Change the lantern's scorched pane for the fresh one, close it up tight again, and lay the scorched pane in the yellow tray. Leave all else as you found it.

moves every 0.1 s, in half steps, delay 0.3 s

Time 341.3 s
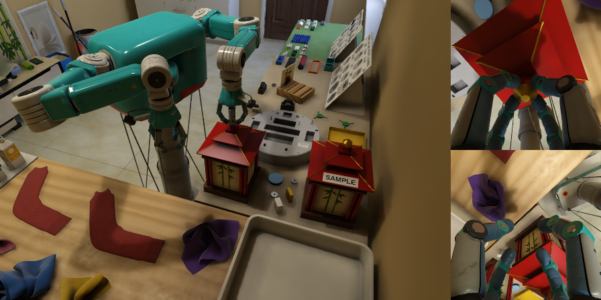C542 R458634408500600500534500594042t500472623i528500623m500527623r473500623e388596399 L503645447500600500479500402022t500517623i518500623m500481623r482500623e518598518

L500494504500616500500
L500494504500616498500
L500494504500618498500
L500494502500618500500
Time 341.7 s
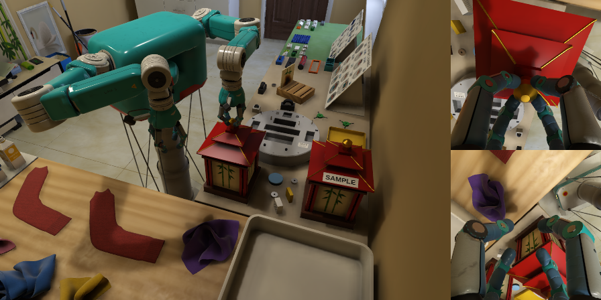C542 R458634408500600500534500594042t500472623i528500623m500527623r473500623e388596399 L503645447499600500412499452022t500517623i518500623m500481623r482500623e518598518

L500496502502616500500
L500496502500616498500
L500494502500618498500
L500494502500616500500
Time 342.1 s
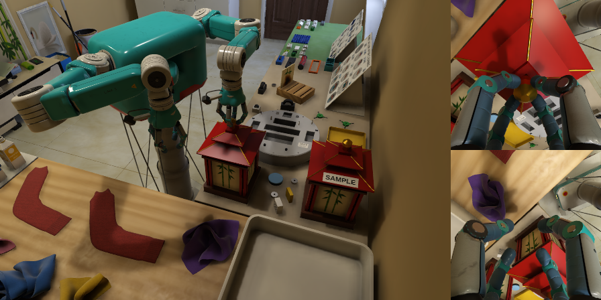C542 R458634408500600500534500594042t500472623i528500623m500527623r473500623e388596399 L503645448499600500407499537022t500517623i518500623m500481623r482500623e518599518

L500494502500616500500
L500494502500608500500
L500494502500570498500
L498494502500526498500
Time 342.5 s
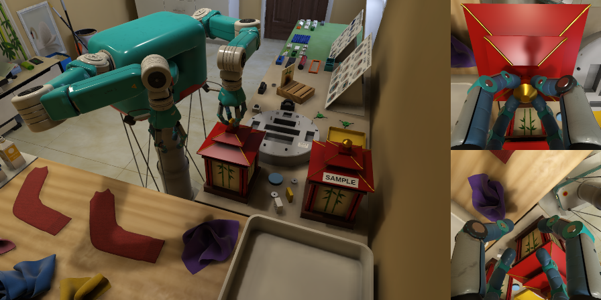C542 R458634408500600500534500594042t500472623i528500623m500527623r473500623e388596399 L503645448499600500468500595022t500517623i518500623m500481623r482500623e518599518

hold
hold
hold
hold
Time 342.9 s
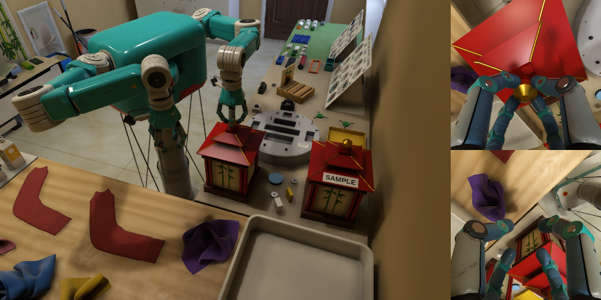C542 R458634408500600500534500594042t500472623i528500623m500527623r473500623e388596399 L503645448500600500510500600022t500517623i518500623m500481623r482500623e518599518

hold
L498492502
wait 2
L498492502498498500500t500492496i489500495m500511495r512500495
L498492502498486500500t500499500i499500500m500501500r501500500
L498494502500446500500t500502500i501500500m500499500r499500500
L498494502500406500500t500503500i502500500m500498500r497500500
L496496502500388500500t500503499i503500499m500497499r497500499e500508500
L498498502500384500500t500505499i505500499m500495499r495500499
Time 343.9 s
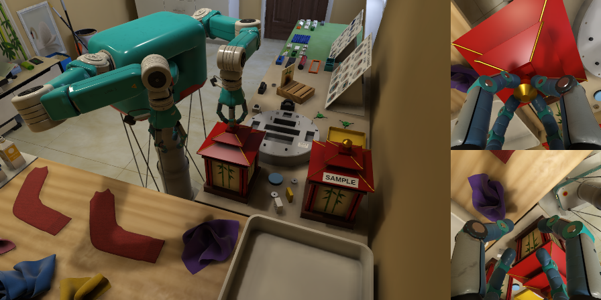C542 R458634408500600500534500594042t500472623i528500623m500527623r473500623e388596399 L503644448500600500505500600024t500517623i518500623m500480623r481500623e518599518

L498498500500382500500t500505500i504500500m500495500r496500500
L498498500498382500500m500497500
L498496502498382500500m500500501
L500496502500382500500i501500500
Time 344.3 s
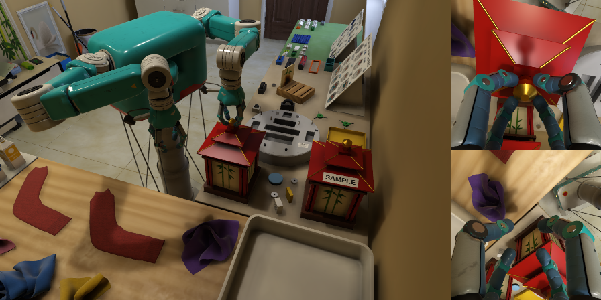C542 R458634408500600500534500594042t500472623i528500623m500527623r473500623e388596399 L503644448500600500434500575031t500521623i521500623m500477623r478500623e518600518

L500496500500382500500
L498496500498382500500
L498496502498384500500
L498496502500384502500
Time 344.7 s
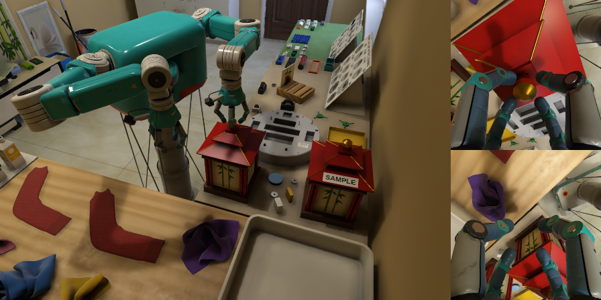C542 R458634408500600500534500594042t500472623i528500623m500527623r473500623e388596399 L503644448500600500400500497037t500525623i524500623m500475623r476500623e518599518

L498496502500384500500
L498496500500382500500
L500496502498382500500
L500496502498382500500
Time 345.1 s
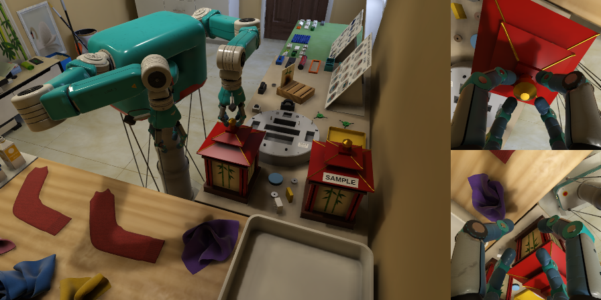C542 R458634408500600500534500594042t500472623i528500623m500527623r473500623e388596399 L503644448500600500438500421036t500525623i525500623m500475623r475500623e518599518

L500496502500382500500
L498496500500382500500
L498496502500384500500
L498496502500384500500
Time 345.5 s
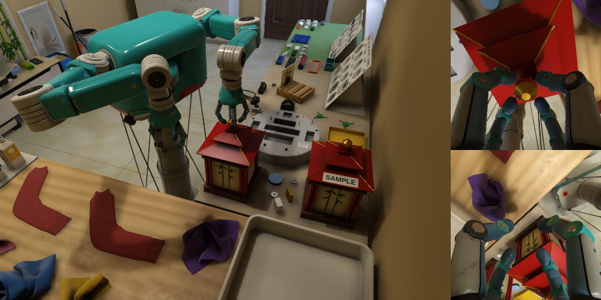C542 R458634408500600500534500594042t500472623i528500623m500527623r473500623e388596399 L503644448500600499521500402036t500525623i525500623m500475623r475500623e518598518

L498496502500382500500
L498496502498382500500
L498496502498382500500e502500500
L500496502500382502500
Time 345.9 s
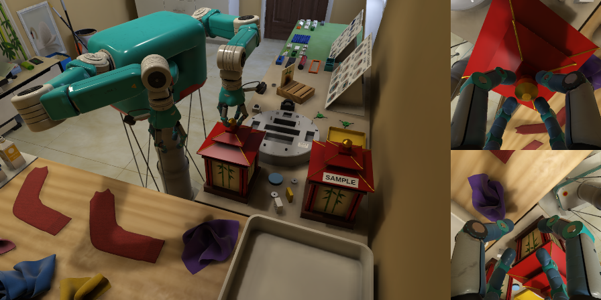C542 R458634408500600500534500594042t500472623i528500623m500527623r473500623e388596399 L503644448500600500589500454036t500525623i525500623m500475623r475500623e518596518

L500498502500384502500
L498496502500392500500
L498496502500430500500
hold
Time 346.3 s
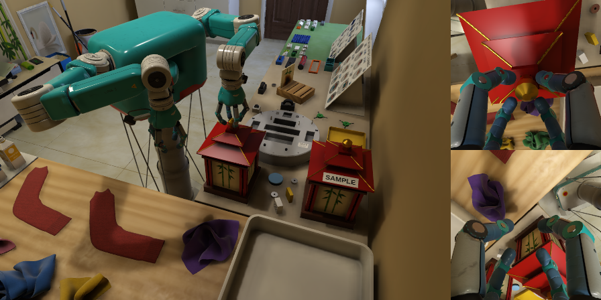C542 R458634408500600500534500594042t500472623i528500623m500527623r473500623e388596399 L503644448500600500592500539036t500525623i525500623m500475623r475500623e518596518

L500496500500496500500
hold
hold
hold
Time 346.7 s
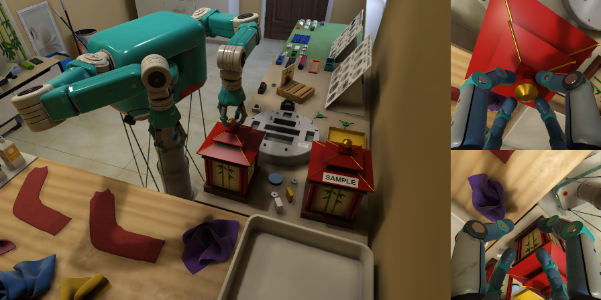C542 R458634408500600500534500594042t500472623i528500623m500527623r473500623e388596399 L503644448500600500560500580036t500525623i525500623m500475623r475500623e518595519

hold
hold
L498498502
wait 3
L498496502500502500500t500492500i492500500m500506500r505500500
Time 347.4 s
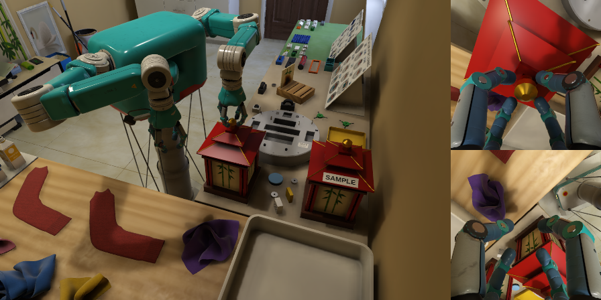C542 R458634408500600500534500594042t500472623i528500623m500527623r473500623e388596399 L503644448500600500560500580036t500525623i525500623m500475623r475500623e518595519

L498496502500506500500t500490500i490500500
L498496502500508500500t500495500i495500500m500506500r505500500
L500496500500516500500i495500500m500506500r505500500
L498496500500554500500t500496498i496500498m500505498r504500498
L498498500500594500500t500489496i487500494m500513494r512500495
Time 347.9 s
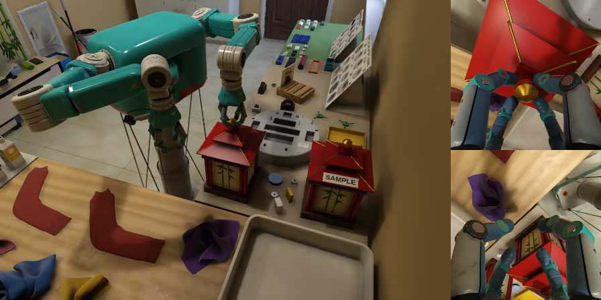C542 R458634408500600500534500594042t500472623i528500623m500527623r473500623e388596399 L503644448500600500561500579027t500519623i520500623m500479624r478500623e518595519

L498498502500612500500t500483492i479500488m500520488r519500489
L498496502500616498500t500487494i483500492m500516492r515500493
L498496500500616498500m500515492
L498496500500618500500
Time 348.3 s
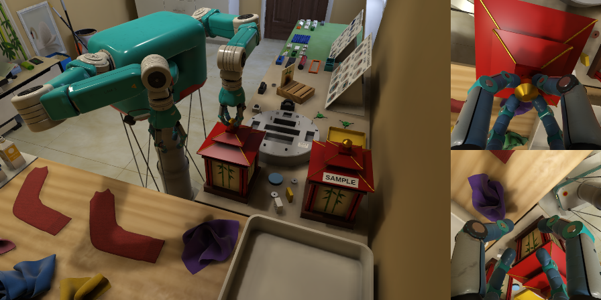C542 R458634408500600500534500594042t500472623i528500623m500527623r473500623e388596399 L503645448500600500587500549024t500518623i518500623m500481624r481500623e518596518

L498496500500618500500
L496496500500616500500
L496496500500616500500
L496496502500618500500t500487494i483501491m500516492r515501493
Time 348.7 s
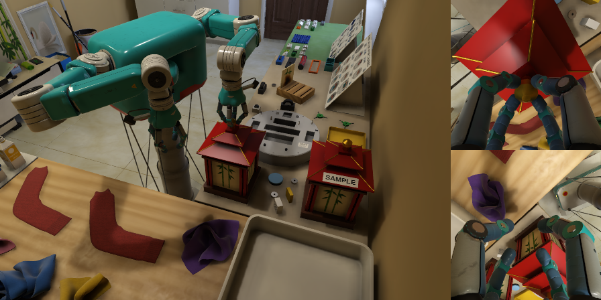C542 R458634408500600500534500594042t500472623i528500623m500527623r473500623e388596399 L503645448500600500594500465022t500518623i517500623m500482623r481500623e518597518

L496496502500618500500t500485492i481501489m500518490r518501491
L496496502500618500500t500484491i478501488m501520489r520501490
L496496502500618500500t500483491i478501487m501521488r521501489
L496496502500616500500i478501487m501521488r520501489
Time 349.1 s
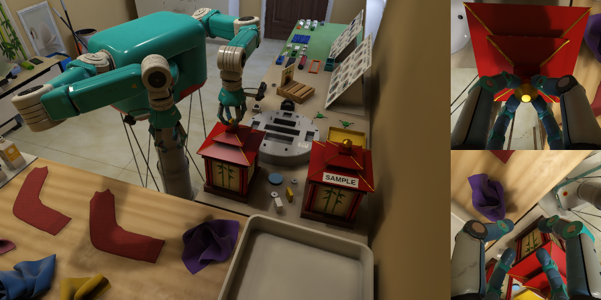C542 R458634408500600500534500594042t500472623i528500623m500527623r473500623e388596399 L503645448500600500534500406022t500518623i517500623m500482623r481500623e518598518

L496496502502616500500i478501487m501521488r520501489
L496496504502616500500
L496496504500618500500i478501487m501521488r520501489
L496496504500616500500i478501487m501521488r520501489
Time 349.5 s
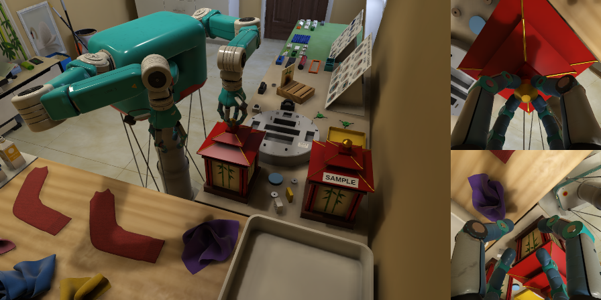C542 R458634408500600500534500594042t500472623i528500623m500527623r473500623e388596399 L503645447500600499449499414022t500517623i517500623m500482623r482500622e518598518

L496496504500616500500i478501487m501521488r520501489
L498496504500618500500i478502487m501521488r520502489
L498496504500618500500i478502487m501522488r520502489
L498496504500616498500i478502487m501521488r520502489
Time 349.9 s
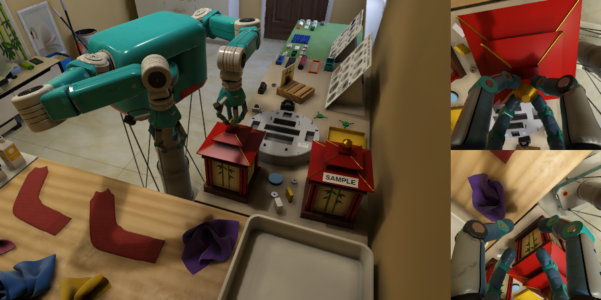C542 R458634408500600500534500594042t500472623i528500623m500527623r473500623e388596399 L503645447500600500401500483022t500517623i517500623m500482623r482500622e518599518

L498496504500618498500i478502487m501521488r520502489
L498496504500618498500i478502487m501522488r520502489
L500496502502616500500i478502487m501522488r520502489
L500496502502608500500i478502487m501521488r520502489
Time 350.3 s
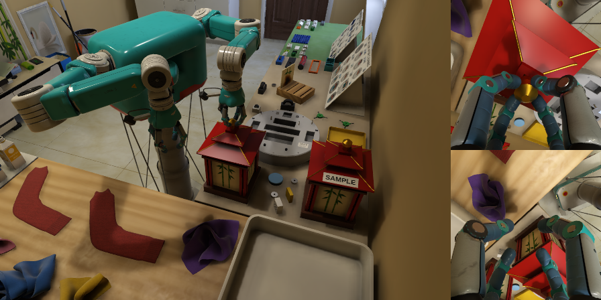C542 R458634408500600500534500594042t500472623i528500623m500527623r473500623e388596399 L503645447500600500424500565022t500517623i517500623m500482623r482500622e518599518

L498494502500568500500t500486493i481502490m501518491r517502492
Lt500488494i484502492m502515493r514502494
L498496502500504500500i484502492m502515493r514502494
Li484502492m502515493r514502493
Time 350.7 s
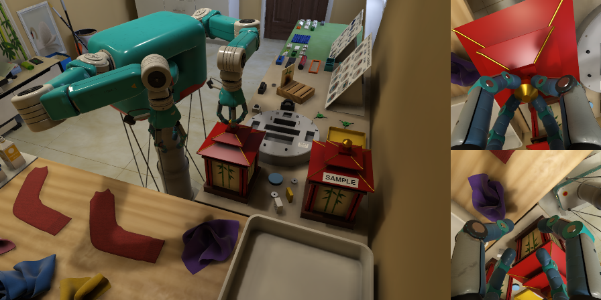C542 R458634408500600500534500594042t500472623i528500623m500527623r473500623e388596399 L503645448500600500499500600022t500517623i517500623m500482623r481500623e518600518

Li484502492m502515493r514502493
Lt500491496i488502494m501512495r511502495
L498496502498496498500t500497499i496501499m500504499r504501499
L500496502498486498500t500501500i501500500m500499500r499500500
L500496502500448500500t500502500i502500500m500498500r498500500
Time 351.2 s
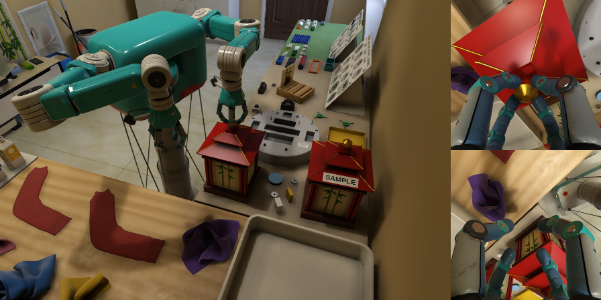C542 R458634408500600500534500594042t500472623i528500623m500527623r473500623e388596399 L503645448499600500510500600022t500517623i517500623m500482623r481500623e518600518

L498496502500406502500t500503500i503500500m500497500r497500500e500508498
L498496502500386500500t500504500i504500500m500496500r496500500
L498496502500382500500t500505500i505500500m500496500r495500500
L498496500500382500500r498500500
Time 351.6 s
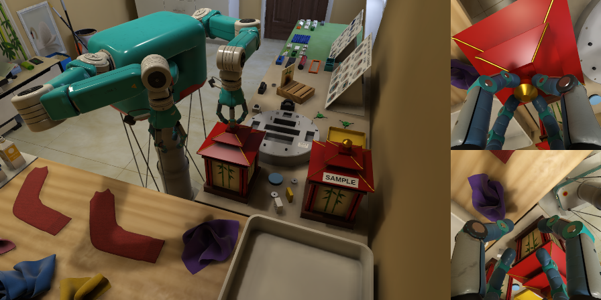C542 R458634408500600500534500594042t500472623i528500623m500527623r473500623e388596399 L503645448500600500492500600026t500519624i519500623m500479624r479500623e518599518

L500496500498382500500r499500500
L500496502498382500500
L498496502500384500500
L498496500500384500500
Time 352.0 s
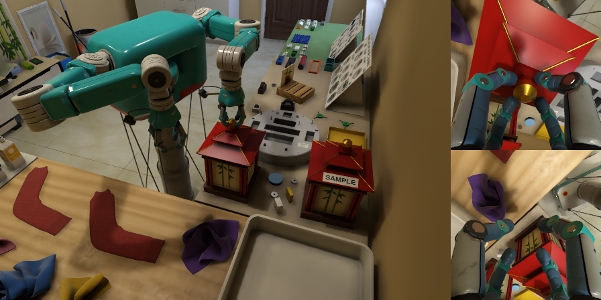C542 R458634408500600500534500594042t500472623i528500623m500527623r473500623e388596399 L503645448500600500419500559035t500524624i523500623m500476624r475500623e518600518

L498496500498384500500
L498496502498382500500
L500496502500382500500
L500496500500382500500
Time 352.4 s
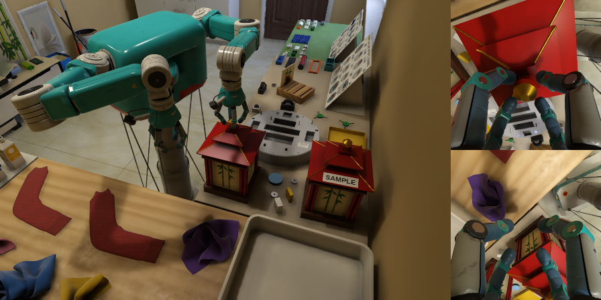C542 R458634408500600500534500594042t500472623i528500623m500527623r473500623e388596399 L503645448500600500403500475036t500525623i524500623m500475624r475500623e518599518

L498496500498382500500
L498496502498384500500
L500496504500384502500
L500496502500384502500
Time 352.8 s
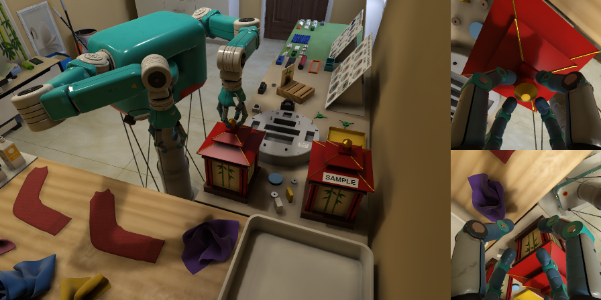C542 R458634408500600500534500594042t500472623i528500623m500527623r473500623e388596399 L503645447500600500458500409036t500525623i524500623m500475624r475500623e518598518

L498496500500382500500
L498496502500382500500
L498496502500382500500
L500496502500384500500e500502500
